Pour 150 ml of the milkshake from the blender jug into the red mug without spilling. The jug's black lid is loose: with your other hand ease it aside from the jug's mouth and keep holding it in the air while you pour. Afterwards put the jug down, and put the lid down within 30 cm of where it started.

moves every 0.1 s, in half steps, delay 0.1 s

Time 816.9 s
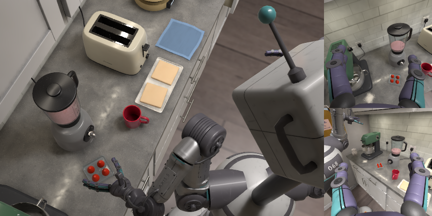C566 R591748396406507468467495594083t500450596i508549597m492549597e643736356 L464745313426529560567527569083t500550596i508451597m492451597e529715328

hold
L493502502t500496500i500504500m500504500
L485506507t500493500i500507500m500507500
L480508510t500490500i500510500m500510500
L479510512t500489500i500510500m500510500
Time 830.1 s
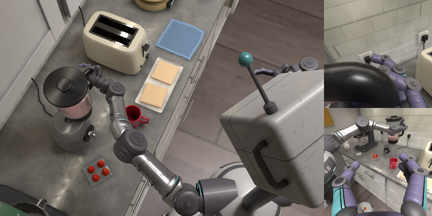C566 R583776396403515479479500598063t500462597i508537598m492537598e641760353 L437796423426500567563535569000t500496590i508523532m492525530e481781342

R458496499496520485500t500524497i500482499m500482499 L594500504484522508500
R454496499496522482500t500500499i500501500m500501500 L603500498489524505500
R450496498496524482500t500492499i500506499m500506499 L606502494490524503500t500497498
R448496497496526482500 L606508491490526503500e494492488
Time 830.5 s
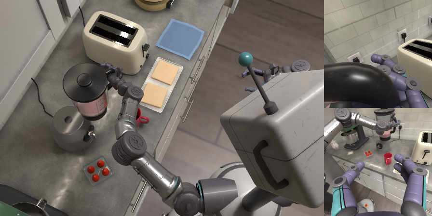C566 R573776397404527494495505600055t500467597i508533598m492533598e636753349 L458797424438501579573539557000t500496590i508523532m492525530e480776338

R448496497494526481500 L606512491492528501500e496498492
R447498498494526481500 L604516490493528502500e503496502
R447498501494526481500 L605518488493526502500e510494510
R448496499494526481500 L605520488492526504500e514494515
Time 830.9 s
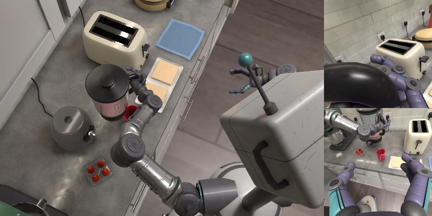C566 R561776397409541511516509598065t500461596i508538597m492538597e625747344 L481801422455501589583538541000t500495590i508523532m492525530e480777338

R447496498496526482500 L604520487492528504500t500498499e519494519
R447496498496526482500 L604518487492528504500e523492522
R446496500495524479500 L604518487492528504500e527498527
R446496500495524479500 L603518484492528504500e530496527
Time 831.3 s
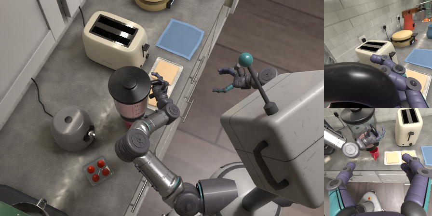C566 R549775398420554526536508593066t500461596i508538597m492538597e609743338 L504806419474502597589538523000t500495590i508523532m492525530e484777342

R446496500494526481500e423508476 L603516481494528505500e532498531
R447496498494526481500e430514484 L603514478494528505500e536500532
R451496499495524484500e437520488 L600512482494528505500e539498531
R456496500496522485500e445524494 L595512482495528506500e540500530
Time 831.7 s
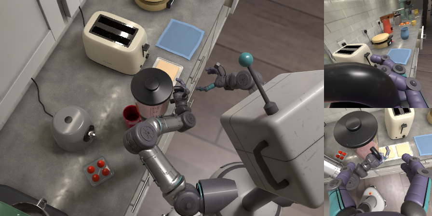C566 R537775398435566537554506584066t500461596i508538597m492538597e593746334 L527810415494502600593537505000t500495590i508523532m492525530e490777349

R461498499496518485500e461522506 L585510483495526506500t500499499e540500527
R464498498497516488500e479520519 L573508484495522506500e538500523
R470498498497514490500e488520526 L561506488495518506500e533500519
R477498498496512492500e493518527 L550504489495514506500e528500516
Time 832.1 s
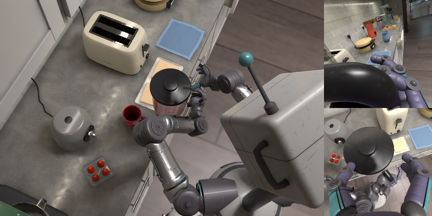C566 R529775398447573543564502577066t500461596i508538597m492538597e587751337 L543813412511502599593536490000t500496589i508523532m492525530e497779354

R483498500498510493500e494516525 L539502491496512509500e526498512
R487498501501508496500e495516521 L528500493496510509500e521496508
R493498500e498512513 L519498494e515496506
R497498498500502500500 Le510496503
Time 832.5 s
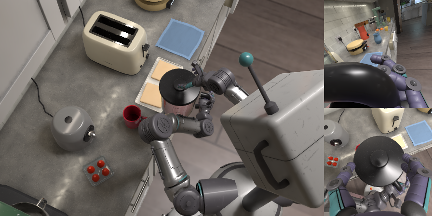C566 R526775399452575545568500573066t500461596i508538597m492538597e586754341 L550814411517502599592536483000t500496589i508523532m492525530e501780356

L501496498499502512500
hold
L500494497499500512500
L501496498499500512500
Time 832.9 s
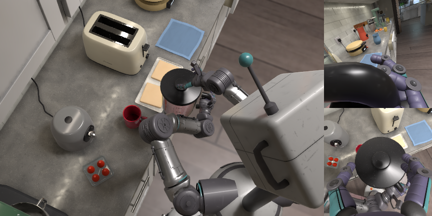C566 R526775399452575545568500573066t500461596i508538597m492538597e586754342 L550814411518501598591538483000t500496589i508523532m492525530e501780356

L501496498t500498500
hold
hold
R502498497
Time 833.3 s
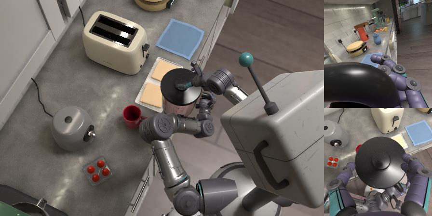C566 R526775399452575545568500573066t500461596i508538597m492538597e586754342 L550814411518501598591539483000t500496590i508523532m492525530e501780356

L501494496
R502498497 L501494496497500510500
hold
L501496498499500509500
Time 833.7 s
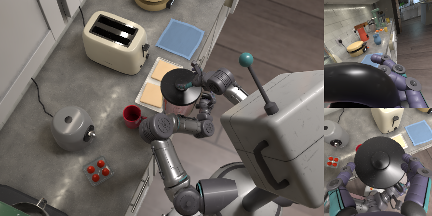C566 R526775399452575545568500573066t500461596i508538597m492538597e586754341 L550814411518501598590540483000t500496590i508523532m492525530e501779356

hold
Rt500502500i500498500m500498500
R500510500498500499500
R496522505497500500500t500513500i500490501m500490501 Lt500498498
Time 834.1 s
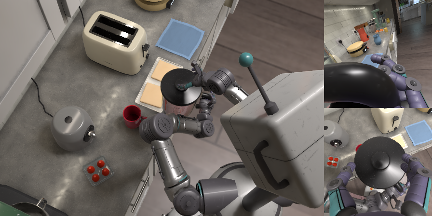C566 R526776399452576545568500573063t500462596i508537597m492537597e586754342 L550814411518500598590540484000t500496590i508523532m492525530e501780356

R493536510496500502500t500500499i500498500m500498500e503510520
R491548513496500502500t500501500i500498500m500498500e506514529
R492548511496500502500t500513499i500488499m500488499e504516528
R492542507t500499500i500501500m500501500e502514521
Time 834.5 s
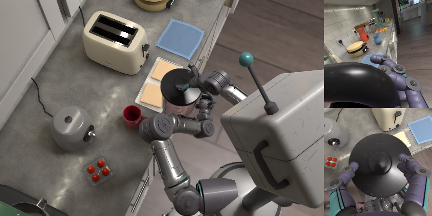C566 R524785402451576542568504573051t500468596i508531597m492531597e587757347 L550814411518500598590540484000t500495589i508523532m492525530e501780356

R495534504 Lt500499500
R496526502
R497520500
R497518500e502508511
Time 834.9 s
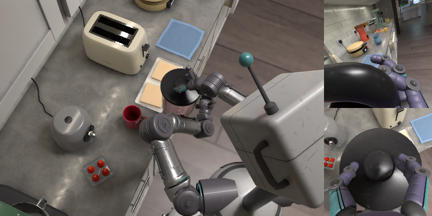C566 R523791403451576542568504573057t500465596i508533597m492533597e587759348 L550814411518500598590540484000t500496589i508523532m492525530e501779356

R498510499e503506510
R501502498e502502504
hold
hold
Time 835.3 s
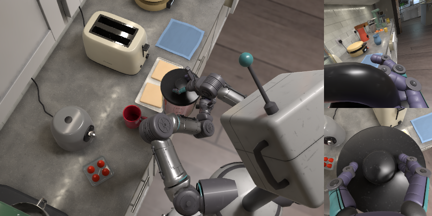C566 R523793403451576542568504573058t500465596i508534597m492534597e587759350 L550814411518500598590539484000t500496590i508523532m492525530e501780356

Rt500502500i500499500m500498500
Rt500506500i500495500m500495500
Rt500505500
Ri500495500m500495500
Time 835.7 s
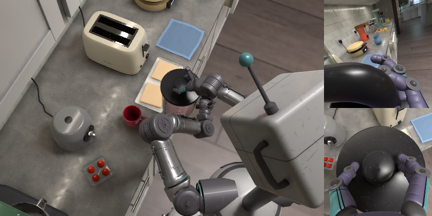C566 R523793403451576542568504573051t500469596i508531597m492532597e587759350 L550814411518500598591539484000t500496590i508523532m492525530e501780356

Rt500497500i500495500m500495500
Ri500495500m500495500
Ri500495500m500495500
Ri500495500m500495500 Lt500498500
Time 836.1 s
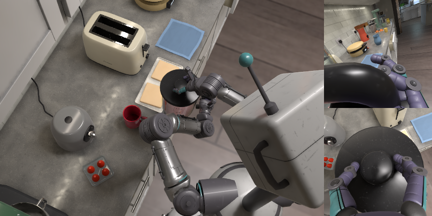C566 R523793403451576542568504573049t500466596i508525597m492529597e587759350 L550814411518500598591539484000t500496590i508523532m492525530e501780356

Ri500495500m500495500 L501496498
Ri500495500m500495500
Ri500500499m500495500
Ri500501500m500498501
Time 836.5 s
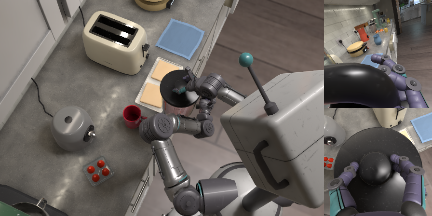C566 R523793403451576542568504573047t500466596i508522597m492525597e587759350 L550814411518500598591539484000t500496590i508523532m492525530e501780356

Rt500510500i500494499m500495500
Rt500517498i500488498m500489498
Rt500522496i500484496m500484497 Lt500498498
Rt500520496m500484496
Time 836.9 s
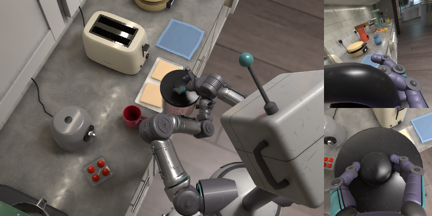C566 R523793403451576542568504573042t500470596i508521597m492526597e587759350 L550814411518500598591539484000t500496590i508523532m492525530e501780356

Rt500520496m500482496
R501500498497500500500
hold
hold
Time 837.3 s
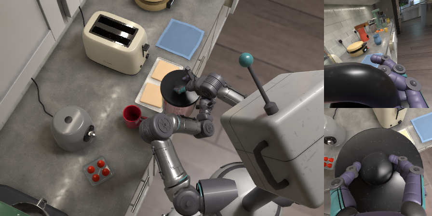C566 R523793403451577542568504573042t500470596i508520596m492526597e587760350 L550814411518500598591539484000t500496589i508523532m492525530e501780356

hold
R500490497 L501494498497500510500
R501482498
R501474498
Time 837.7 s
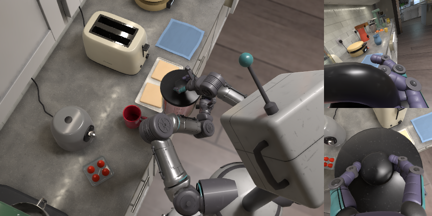C566 R523791403451577541568504573042t500470596i508520596m492526597e587760350 L550814411517500598590540484000t500496589i508523532m492525530e501780356

R503466500
R509460501504500498500
R519456504506498495500 Lt500498500
R533460509511498488500
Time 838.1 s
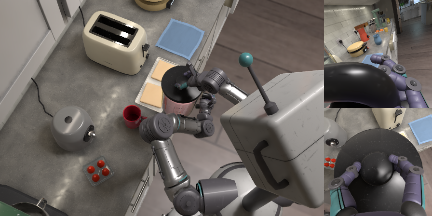C566 R524783404452577543568501573042t500470596i508520596m492526597e587759349 L550814411518500598590540484000t500496589i508523532m492525530e501779356

R542468514516498485500
R548474515519498481500 L497496498496500505500
R549476514519498481500 L494496495497500500500
R545476513517498483500 L489494495496500495500
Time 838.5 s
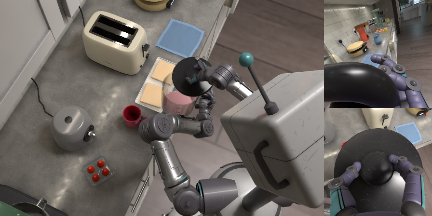C566 R534777407461576552566483573041t500470596i508520596m492526597e591755347 L549814411518500598591538484000t500496590i508523532m492525530e500780356

R541478512516498485500 L485494494494500491500
R533484509512498487500 L480494493494500488500
R522488507509498491500 L476492492495500484500
L471492492494500478500t500498498
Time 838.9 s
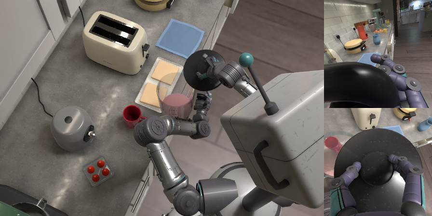C566 R541774410468574558562470572041t500470596i508520596m492526597e594752346 L545813410518500598596523483000t500496590i508523532m492525530e494781353

R504498498501500498500 L467492491492500474500
L467490491493500472500
L467490491493498472500
R500498497 L467492491493500472500
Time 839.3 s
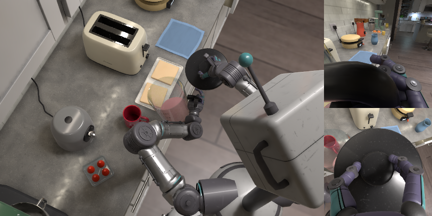C566 R542774410468574559562469572041t500470596i508520596m492526597e594752346 L538812408517499599599498483000t500495589i508523532m492525529e486784348

L465492490492500470500t500499500
L465492490492500470500
L467492491492500470500
L468492496491500469500
